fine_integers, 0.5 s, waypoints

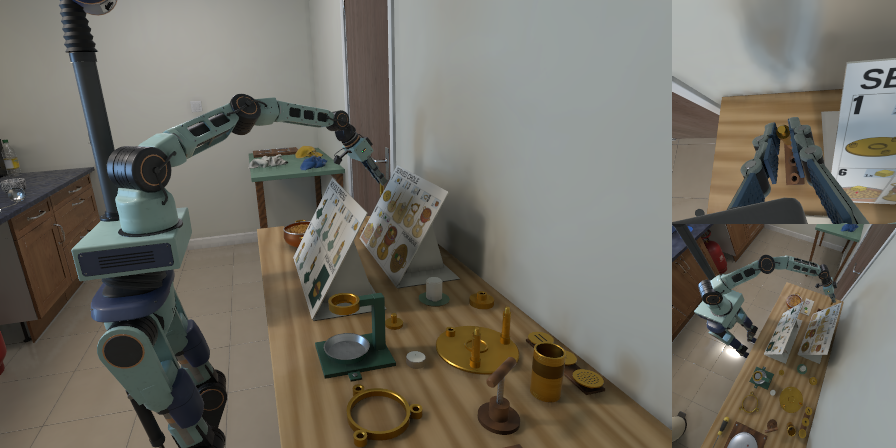R 754 434 207, 58 14 -81, 22 -98 -1, 14. Base. Camera 290 -1101 565, 17 93 -31, 98 -20 -6
75428,43403,20721,-28957,-3187,-9465,1442,0,0,0

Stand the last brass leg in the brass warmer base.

71857,35970,28721,-29486,-1663,-9310,0,-65,-24,-5
